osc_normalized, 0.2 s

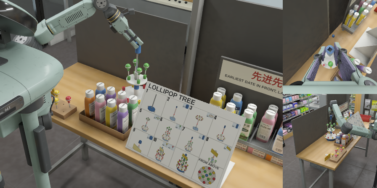R 791 -92 342, 38 -52 -76, -81 -58 0, 24. Base. Camera -383 -745 946, 74 39 -55, 49 -87 4

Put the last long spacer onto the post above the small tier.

[0.001, -0.002, -0.107, 0.000, 0.000, 0.000, 0.75, 0.000, 0.000, 0.000]
